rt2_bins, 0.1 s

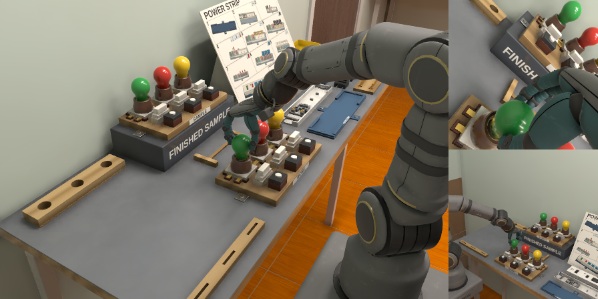R 401 -113 97, -1 1 -100, 99 -11 -1, 38, tips 12 13 104, 20 63 105, 5 64 105. Base. Camera 26 560 578, 44 -71 -54, -85 -53 0

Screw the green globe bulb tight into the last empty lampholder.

0 129 128 128 129 127 94 183 128 128 128 128 128 128 128 128 128 128 128 128
